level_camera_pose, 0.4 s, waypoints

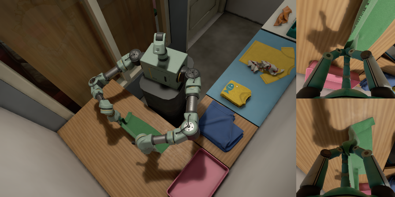R -443 1270 482, 0 100 0, 99 0 14, 6, tips 0 -9 148, 8 9 146, -12 4 148. L -199 1270 255, 0 100 0, -24 0 97, 1, tips 0 7 145, 2 -4 145, -14 -4 146. Base. Camera 2204, -14 88 45, 99 16 0
R389817371500600500599500514006t500500500i500500500m500500500 L450817314500600500476500597001t500500500i500500500m500500500 B500500500

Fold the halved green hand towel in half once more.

R383829364500600499600500504034t500530479i470478472m536482469 L444829307499600500476500597031t500475483i472519471m534515474
